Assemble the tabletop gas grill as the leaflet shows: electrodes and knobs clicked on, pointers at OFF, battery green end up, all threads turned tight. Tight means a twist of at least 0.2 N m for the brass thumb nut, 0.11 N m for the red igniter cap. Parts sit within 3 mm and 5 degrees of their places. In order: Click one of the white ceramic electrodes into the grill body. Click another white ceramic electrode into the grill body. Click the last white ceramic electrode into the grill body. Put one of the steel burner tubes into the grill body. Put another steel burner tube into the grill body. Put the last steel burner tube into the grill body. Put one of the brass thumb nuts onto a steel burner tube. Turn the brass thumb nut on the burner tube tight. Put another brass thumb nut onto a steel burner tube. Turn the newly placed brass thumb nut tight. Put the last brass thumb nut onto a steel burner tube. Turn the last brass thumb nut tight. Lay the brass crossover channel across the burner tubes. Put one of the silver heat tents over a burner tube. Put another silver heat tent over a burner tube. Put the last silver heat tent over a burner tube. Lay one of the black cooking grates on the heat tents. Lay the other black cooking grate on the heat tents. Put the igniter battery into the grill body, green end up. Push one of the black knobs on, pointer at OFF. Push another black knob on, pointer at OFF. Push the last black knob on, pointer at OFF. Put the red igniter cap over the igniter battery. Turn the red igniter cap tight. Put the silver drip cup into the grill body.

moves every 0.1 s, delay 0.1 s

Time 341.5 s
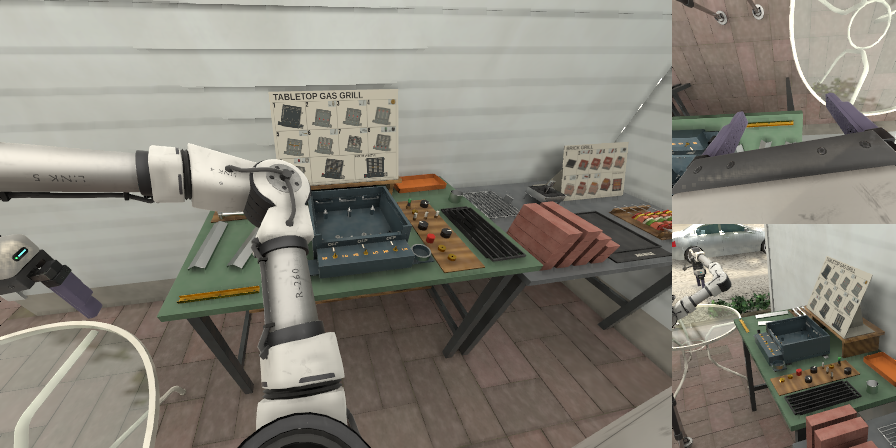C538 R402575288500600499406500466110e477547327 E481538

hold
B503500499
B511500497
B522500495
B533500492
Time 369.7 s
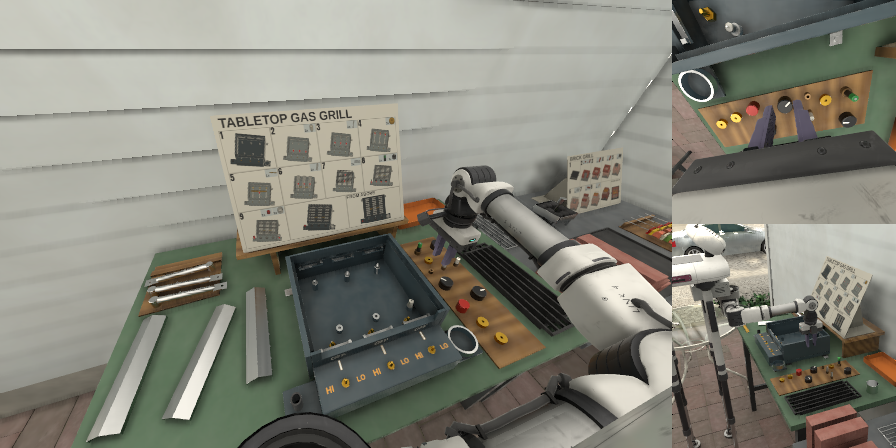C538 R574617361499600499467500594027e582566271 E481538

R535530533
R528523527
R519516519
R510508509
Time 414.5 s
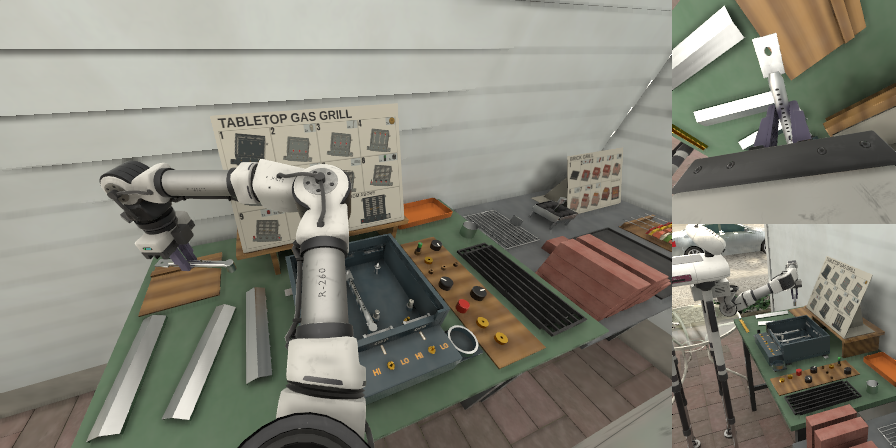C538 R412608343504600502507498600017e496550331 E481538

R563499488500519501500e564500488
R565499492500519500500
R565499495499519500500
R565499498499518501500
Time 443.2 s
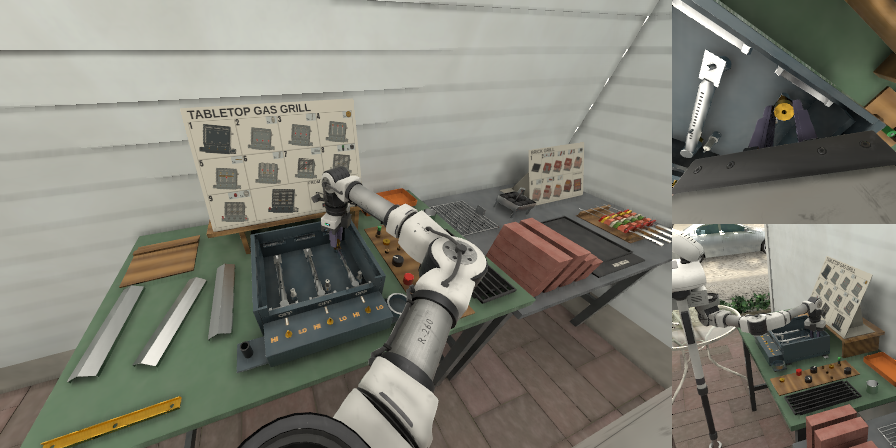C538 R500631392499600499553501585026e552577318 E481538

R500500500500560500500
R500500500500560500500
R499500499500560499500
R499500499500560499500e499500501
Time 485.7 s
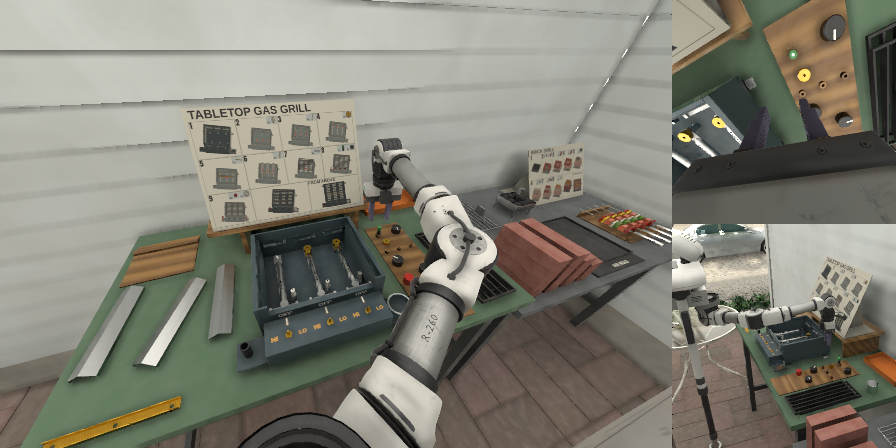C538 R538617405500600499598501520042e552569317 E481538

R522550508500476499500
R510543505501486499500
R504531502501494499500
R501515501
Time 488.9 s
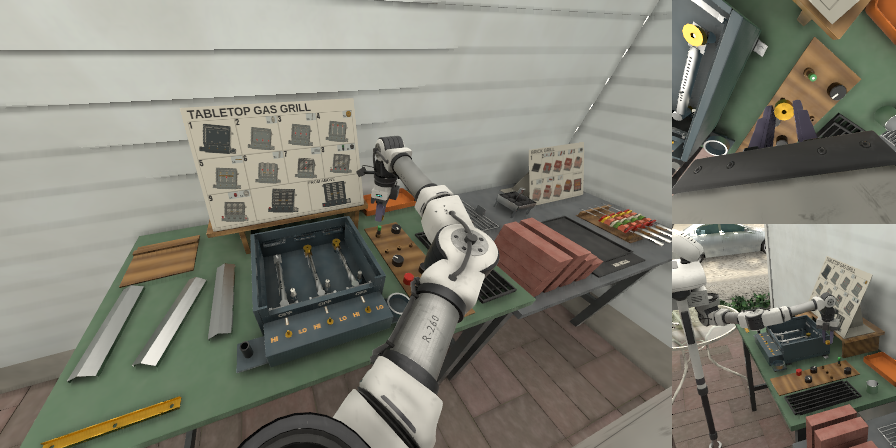C538 R535613404500600500532500595026e552569316 E481538

R460489488500455500500
R459495487500455501500
R459501486499455501500
R459504486499455500500
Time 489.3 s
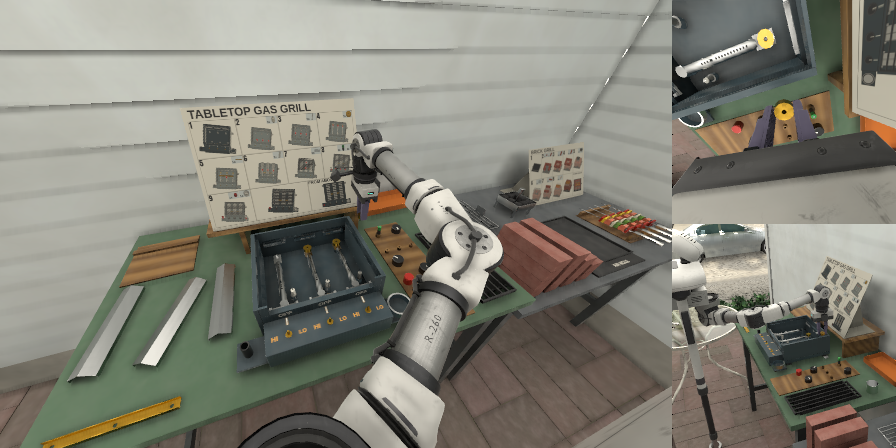C538 R518608398500600500467500594026e552567316 E481538

R458507487499455500500
R458508487499455500500
R459508486500455500500
R459508486500455500500
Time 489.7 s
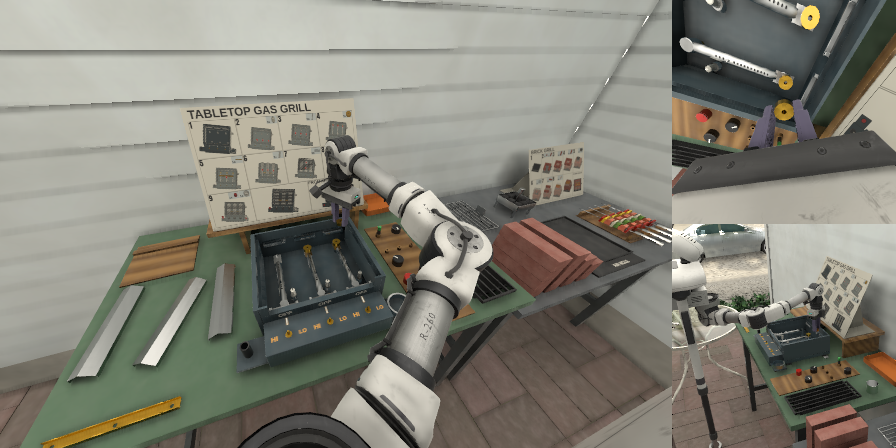C538 R501611392500600500416500555026e550569318 E481538

R459508487499455501500
R459509487499455500500
R459509487500455500500e487511510
R459508486500455500500
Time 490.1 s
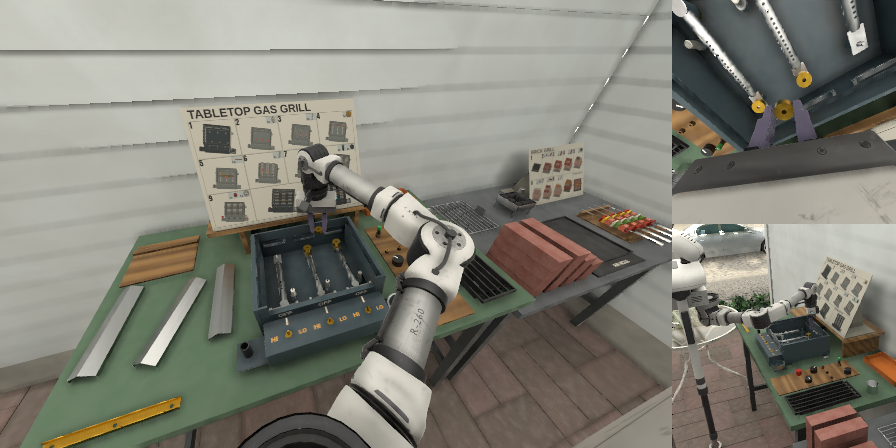C538 R484615386500600500400500492026e546571321 E481538

R456509486500455500500
R454511485500457500500
R453512484499466500500
R456513485499477501500
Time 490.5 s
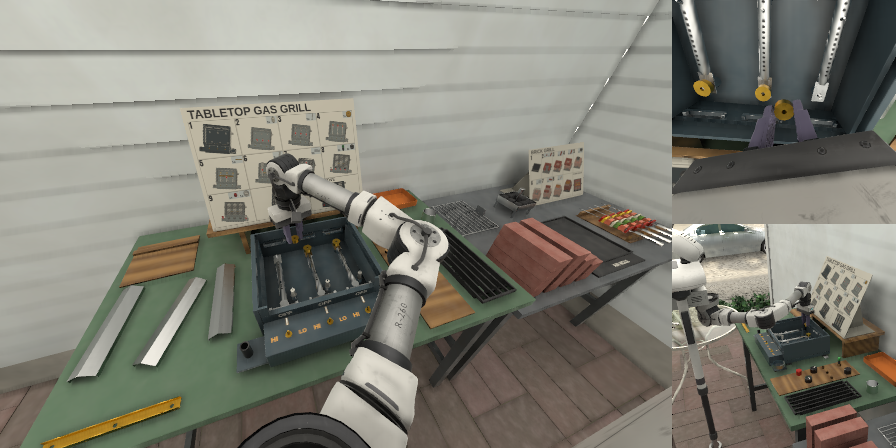C538 R465619380500600500424500435026e538575326 E481538

R466513489500487501500
R477511493500493500500
R489506496
hold
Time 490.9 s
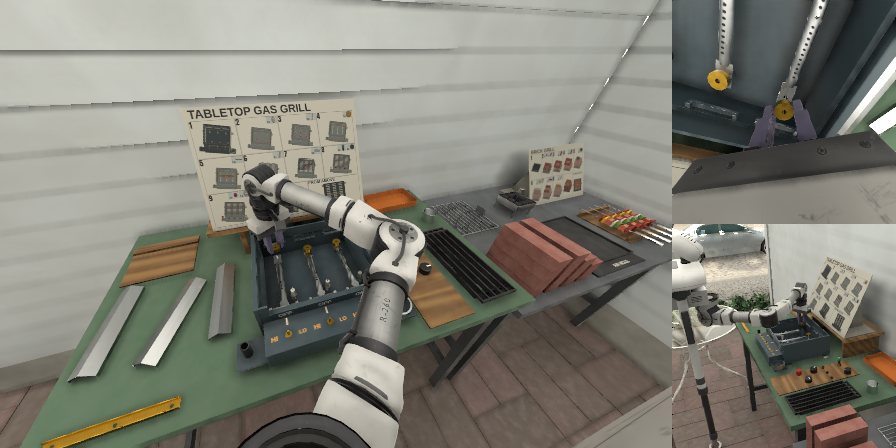C538 R452624375500600499437499422026e530577330 E481538

hold
hold
hold
R500504500
R501509500
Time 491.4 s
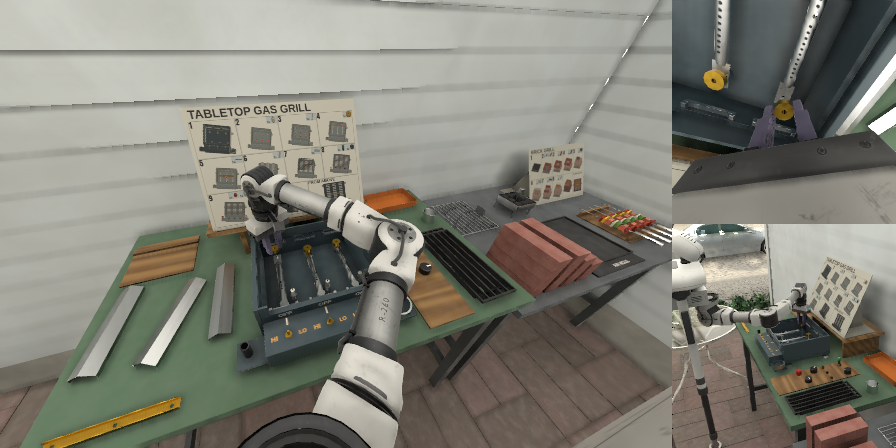C538 R452624375500600499437499422026e530577330 E481538

R502510500
R501507500
R500505500
R499505500
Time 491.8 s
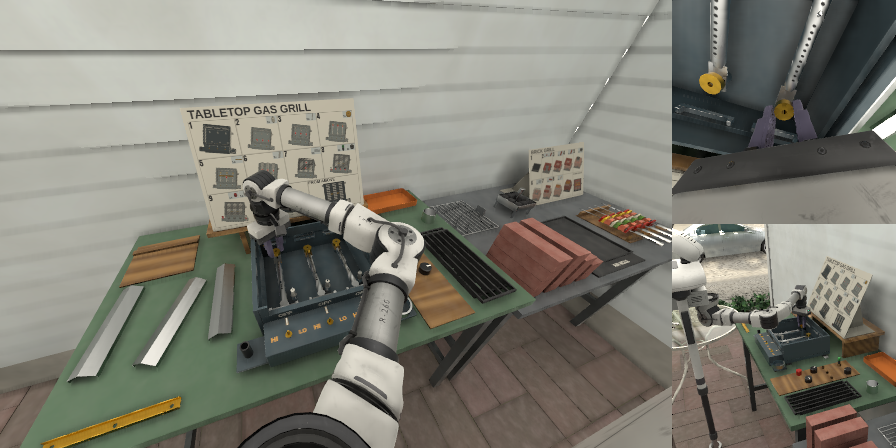C538 R453628375500600499437499422026e530579330 E481538

hold
R500501500
hold
hold
hold
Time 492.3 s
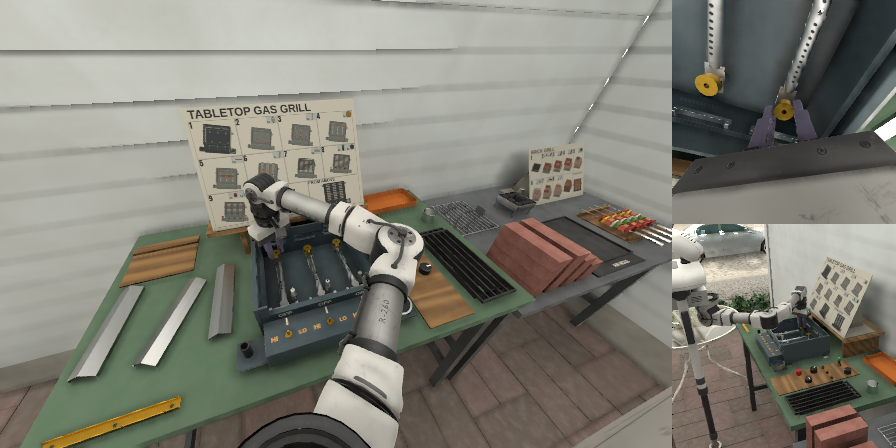C538 R453629375500600499437499422026e530580330 E481538

R500504500
R500508500500502500500
R500507500500514500500
R500504499500528500500
R500504500500544500500
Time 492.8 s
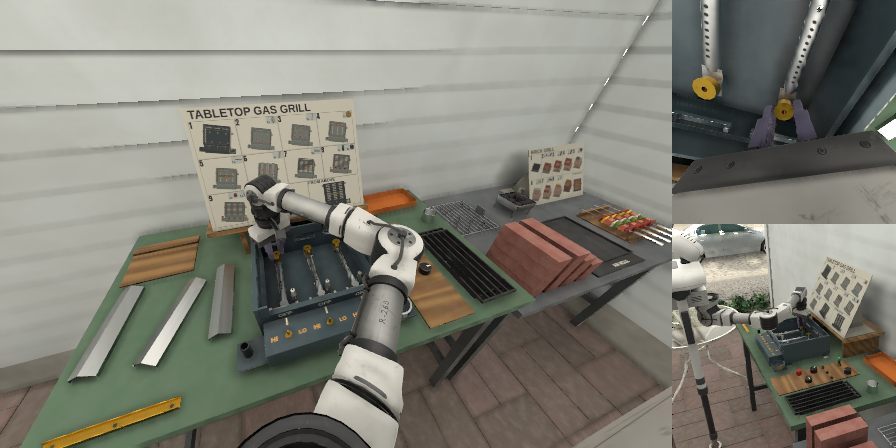C538 R452631375500600499431499427026e530580330 E481538

R500504499500555500500
R500504500500561500500e500505501
R500504500500562500500
R500504500500562500500
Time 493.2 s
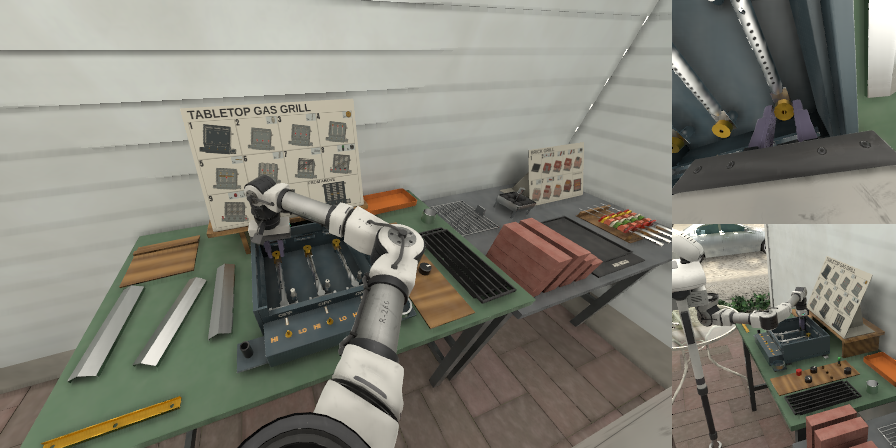C538 R452631375500600500400500491026e530581330 E481538

R500504499500562500500
R500504499500562500500
R500504499500562500500
R500504500500562500500
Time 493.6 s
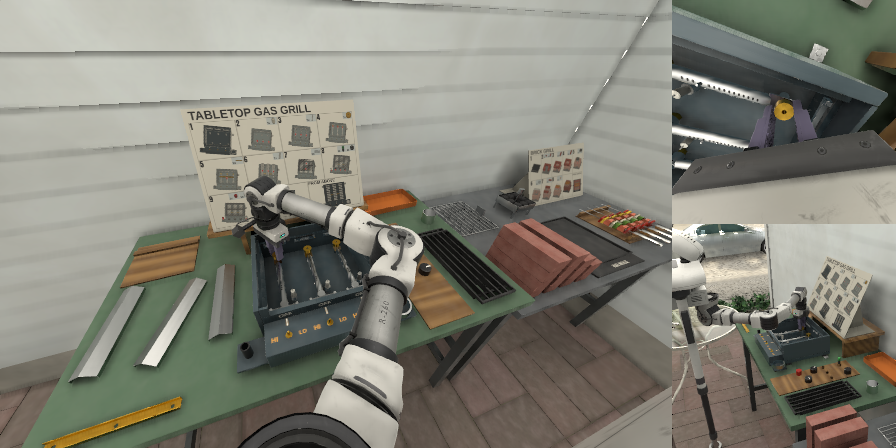C538 R452631375500600500430500572026e530581330 E481538

R500504500500562500500
R500504499500562500500
R500504499500562500500
R500504499500562500500
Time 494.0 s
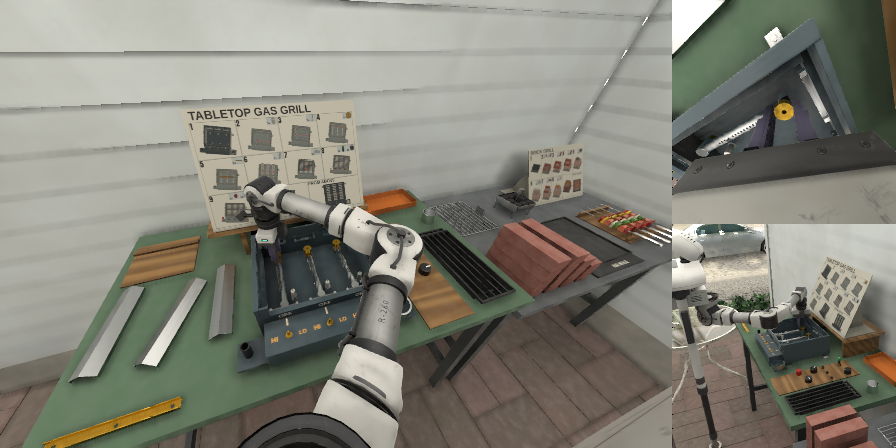C538 R452631376500600499511501599026e530580330 E481538

R500504499500562500500e502504499
R500504499500562500500
R500504499500562500500
R500503499500562500500
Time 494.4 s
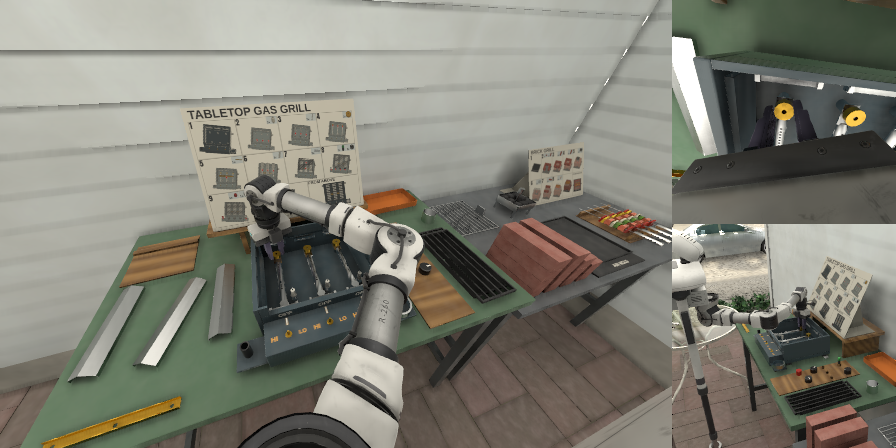C538 R452631376500600499584501554026e530580330 E481538

R500503499500562500500
R500503499500562500500
R500503499500562500500
R500503499500562500500e500502500
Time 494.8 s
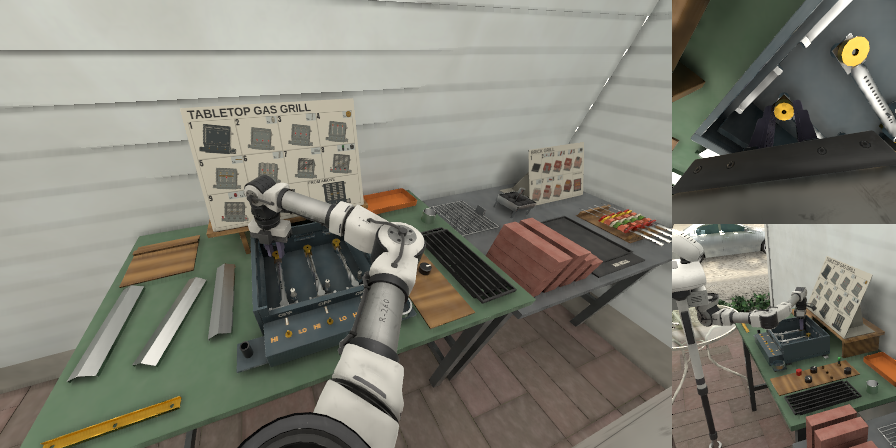C538 R452631376500600500595500469026e530579330 E481538

R500503499500562500500
R500503499500562500500
R500503499500561500500
R500503499500552500500
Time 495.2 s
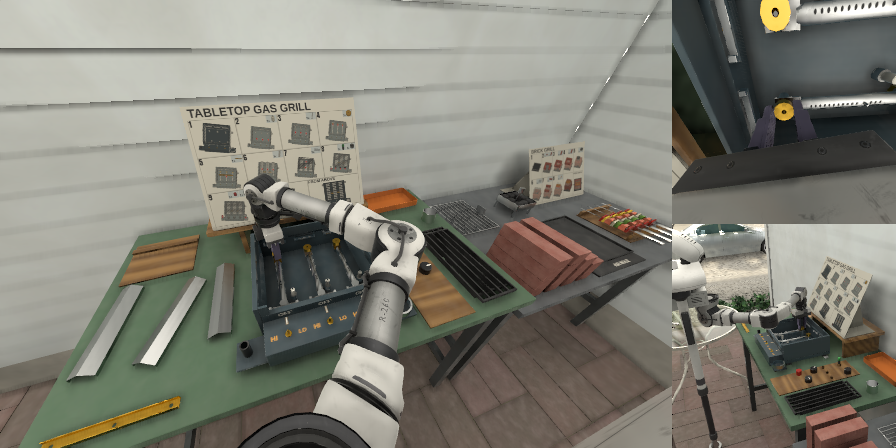C538 R453630376500600500536500407026e530577330 E481538

R500503499500539500500
R500503499500522500500
R500503499500509500500
hold
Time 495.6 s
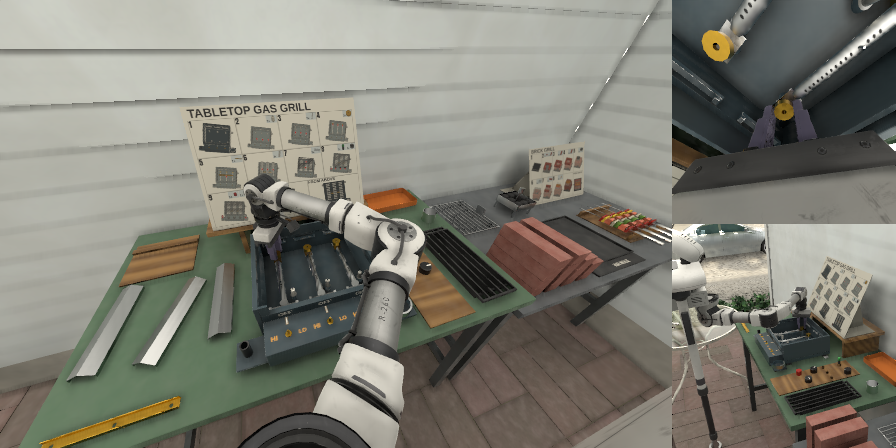C538 R453630375500600499480499402026e530577330 E481538

hold
R500503499500500500510
hold
hold
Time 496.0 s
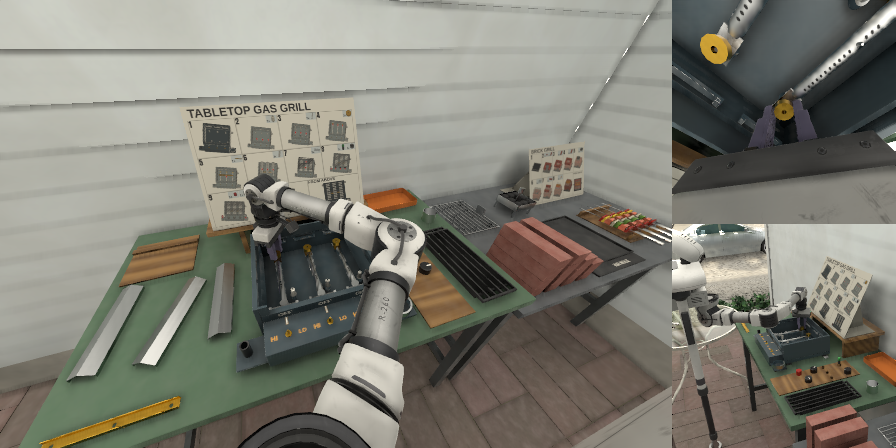C538 R453630375500600499478499402027e530576330 E481538

R500502500
R500500501500499500500
R500498501500490500500
R499497500500479500500e500502500
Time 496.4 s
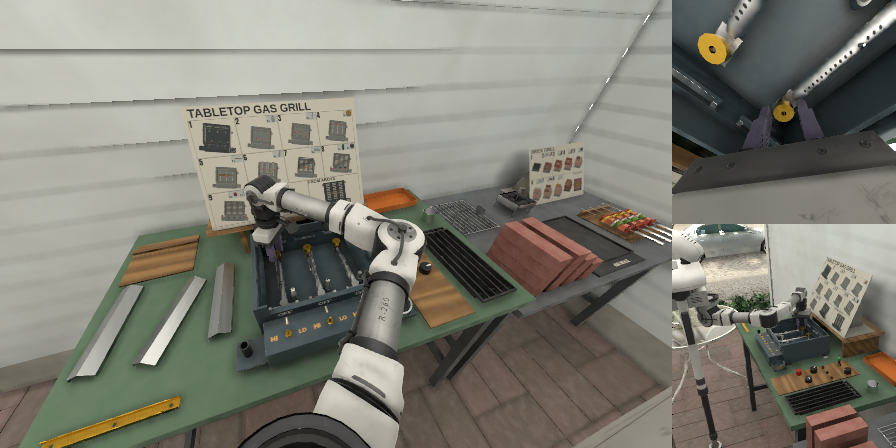C538 R453631375500600499480499402036e530577330 E481538

R499497500500462500500
R500499500500448500500
R500500500500442500500
R500500500500440500500
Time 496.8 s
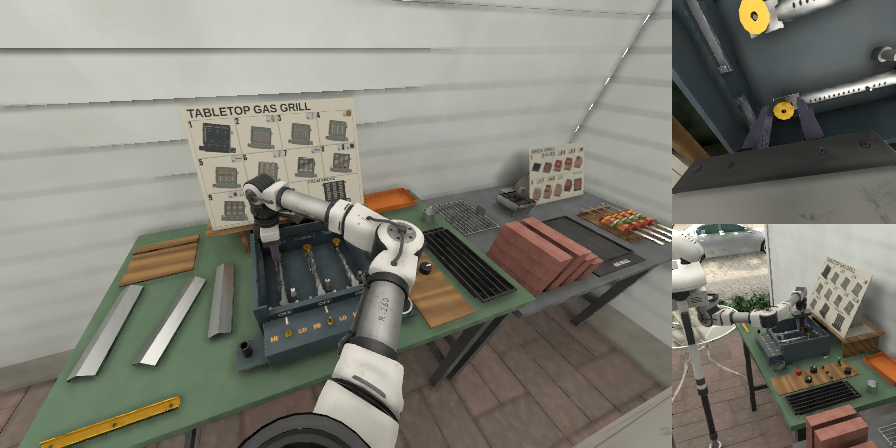C538 R452630375500600499539499408036e530577330 E481538

R500500500500440500500
R500500500500440500500e499505501
R500500500500440500500
R500501500500439500500
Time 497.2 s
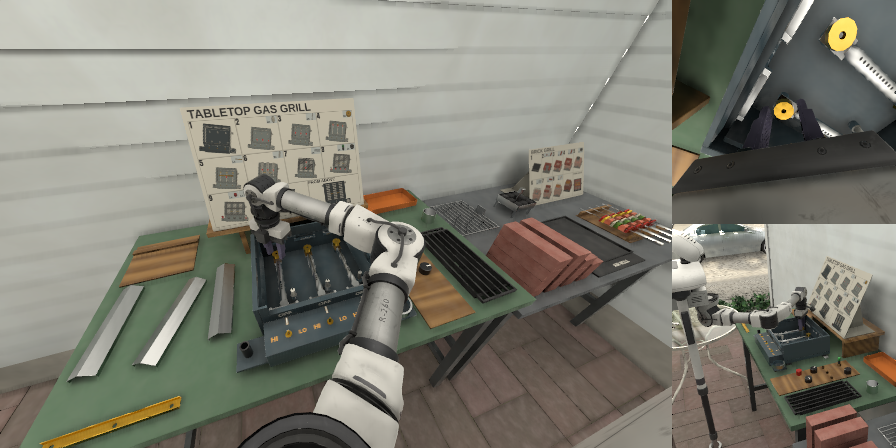C538 R452631375500600500595500470036e530579330 E481538

R500501500500439500500
R500500500500440500500
R500500500500440500500
R500500500500440500500e500502500
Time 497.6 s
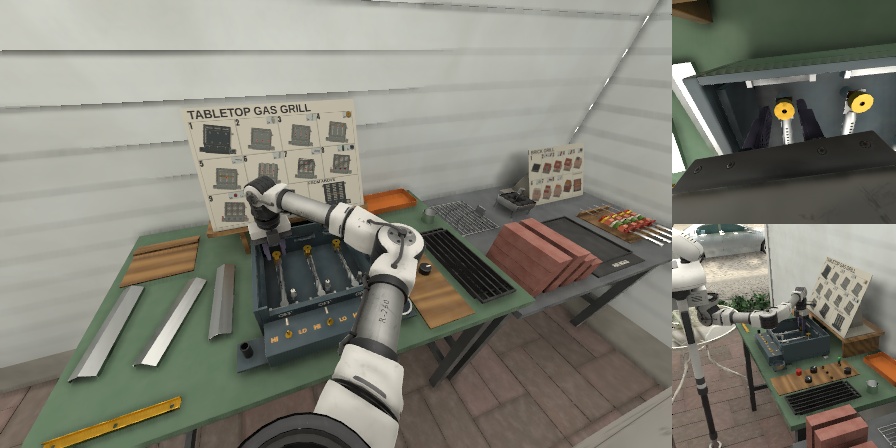C538 R452631375500600500584500554036e530579330 E481538

R500500500500439500500
R500500500500439500500
R500499500500440500500
R500500500499440499500e498504501
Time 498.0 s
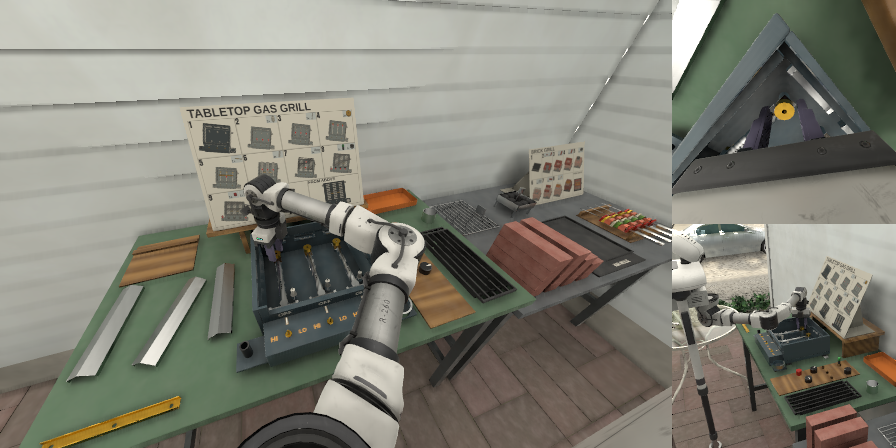C538 R452630375500600500513500599036e531579330 E481538

R500500500500440499500
R500501500500440500500
R500501500499440500500
R500500500499442500500
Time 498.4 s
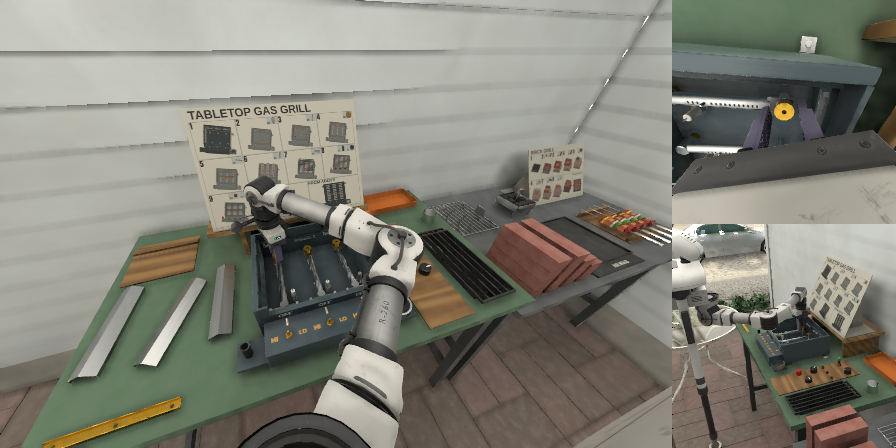C538 R452631375500600500433500574036e530581330 E481538

R500500500500454500500
R500500500500469500464
R500500500500484500500
R500500500
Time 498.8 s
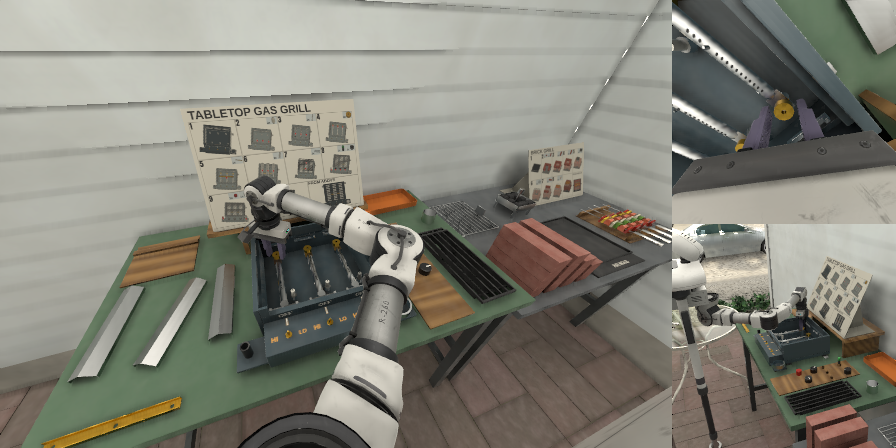C538 R452631375500600499403500524036e530580330 E481538

hold
R500500500500500500500
hold
R500500500500502500500
R500500500500510500500
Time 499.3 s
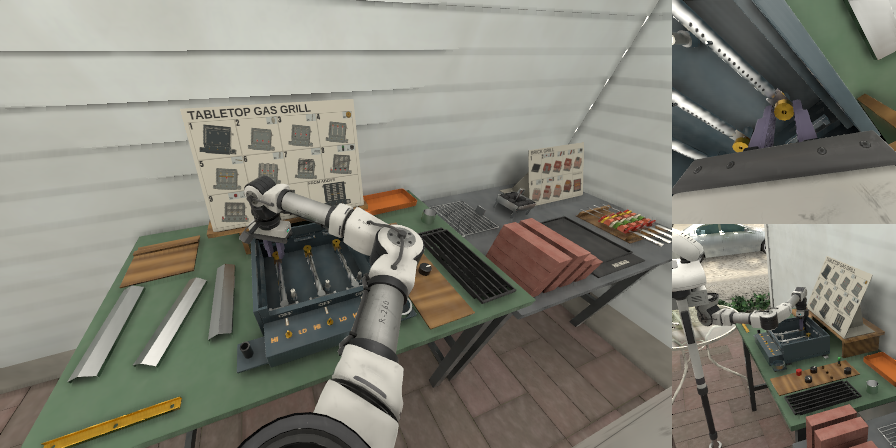C538 R452631375500600499402500522026e530580330 E481538

R500500500500521500500
R500500500500538500500e500503500
R500500500500552500500
R500500500500558500500
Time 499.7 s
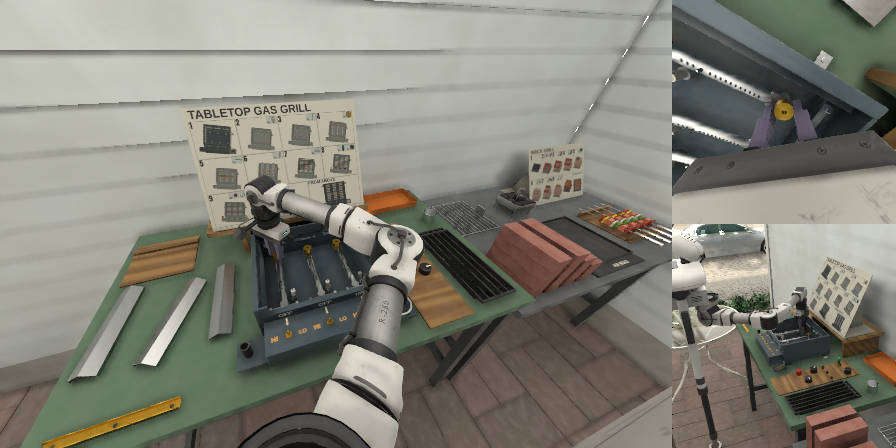C538 R452631375500600499419500559026e530580330 E481538

R500500500500560500500
R500500500500560500500
R500500500500560500500
R500500500500561500500e500500500
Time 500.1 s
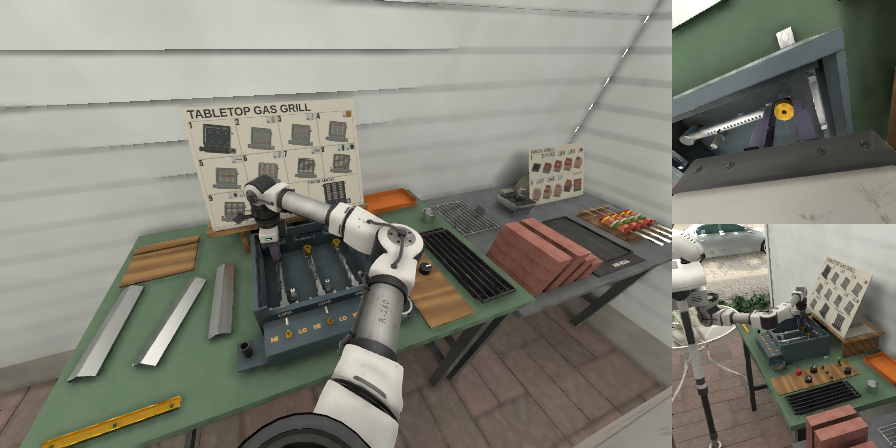C538 R452631375500600499491501600026e530580330 E481538

R500500500500561500500
R500500500500560500500
R500500499500560500500
R500500499500561500500e500500500
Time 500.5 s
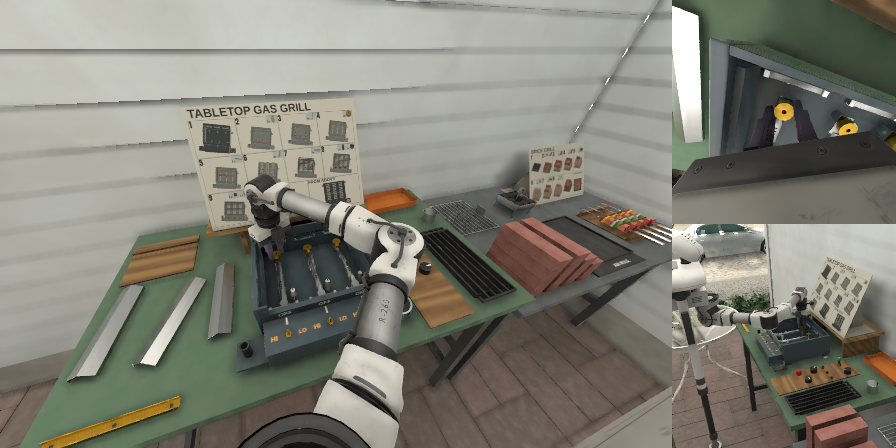C538 R452630375499600499571501570026e530579330 E481538

R500500499500561499500
R500500499500560499500
R500500499500560500500e500499500
R500500499500560500500
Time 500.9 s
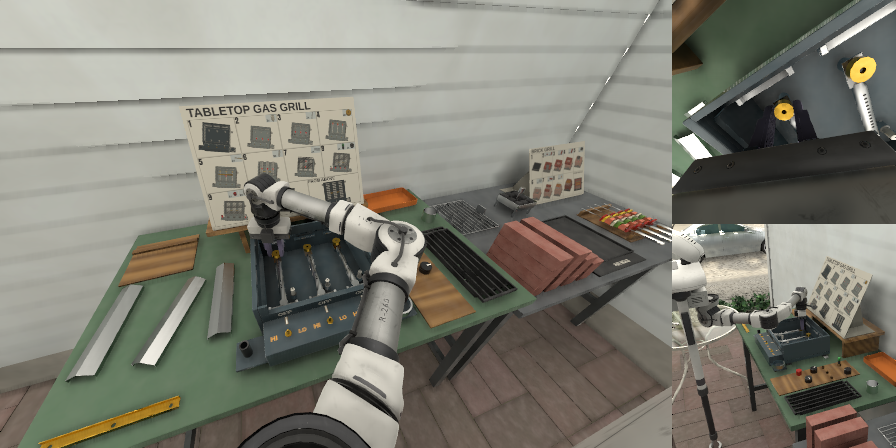C538 R452630375500600499600500491026e530578330 E481538

R500500499500560500500
R500500499500560500500e499502501
R499500499500561500500
R499500499500561500500
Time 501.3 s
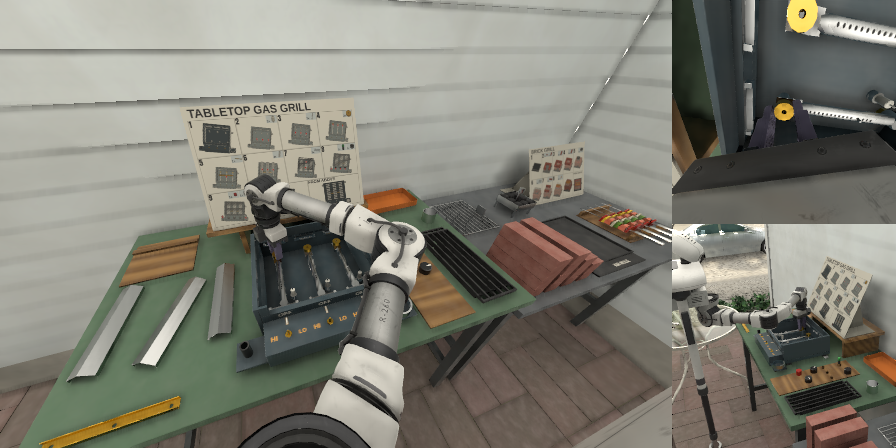C538 R453631375500600500557500418026e531579330 E481538

R499500499500558500500
R499500500500545500500
R499500500500531500500
R499500500500516500500
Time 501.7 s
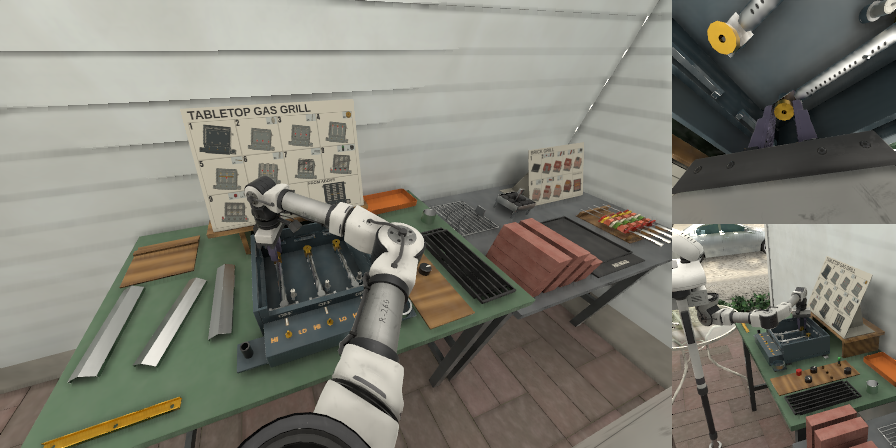C538 R453631375500600499487499401026e531579330 E481538

hold
hold
R499500500500500500510
hold
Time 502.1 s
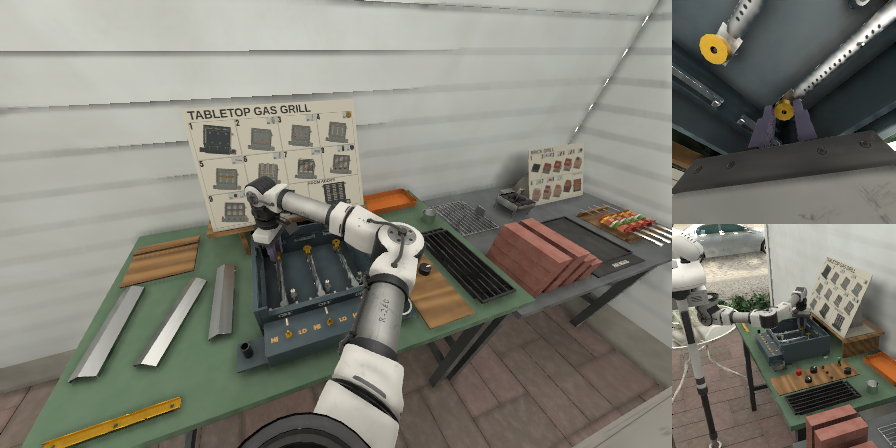C538 R453631375500600499478499402026e530579330 E481538

hold
hold
R500500500500498500500
R501500500500490500500
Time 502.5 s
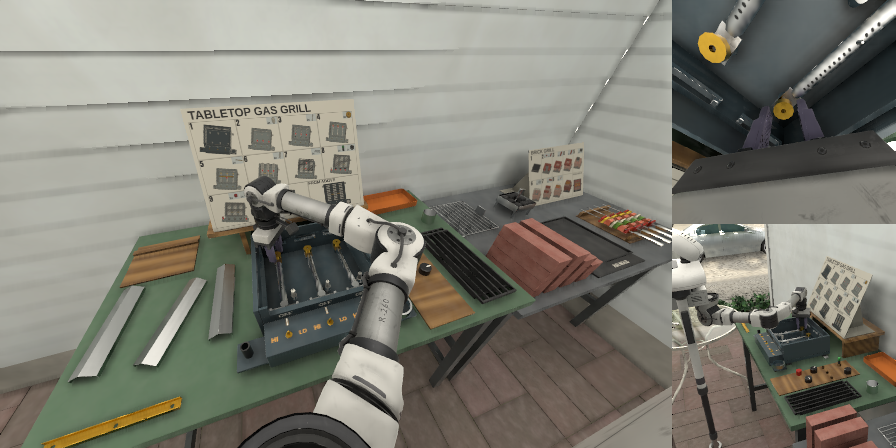C538 R452631375500600499478499402036e530579330 E481538

R500500500500479500500
R500500500500462500500
R500500500500448500500
R500500500500441500500
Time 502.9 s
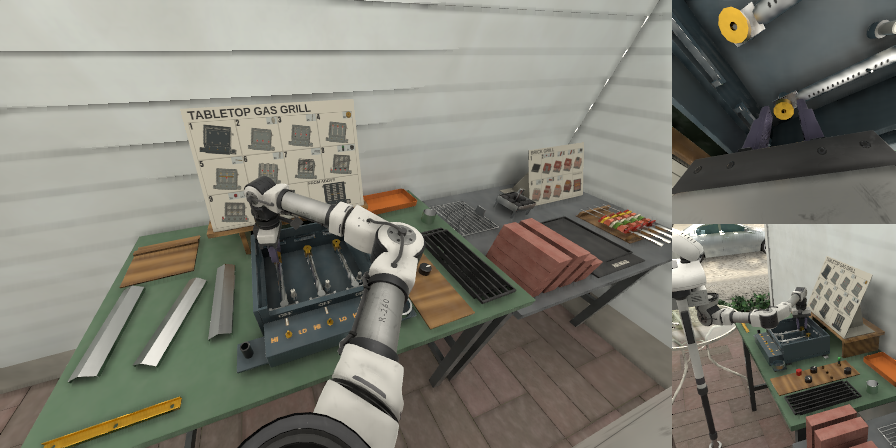C538 R452631375500600499518500402036e530579330 E481538

R500500500500440500500e500503500
R500500500500440500500
R500500500500440500500
R500499500500439500500
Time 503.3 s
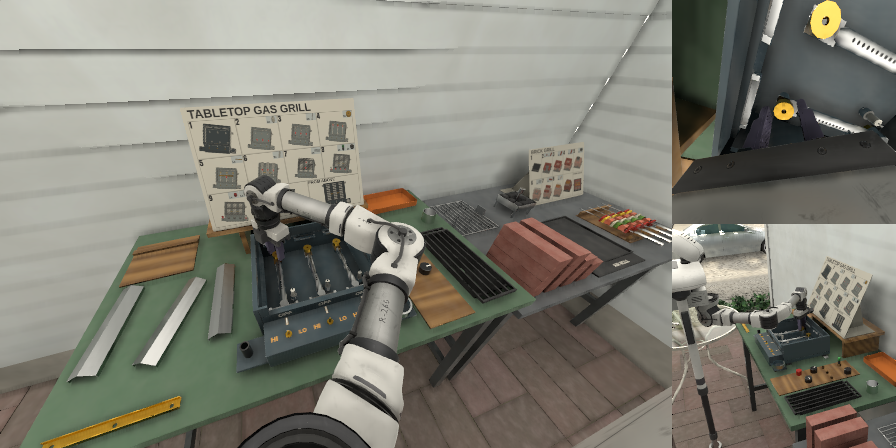C538 R452631375500600499587500450036e531579330 E481538

R500500500500439500500
R500500500500440500500e500503500
R500500500500440500500
R500500500500440500500
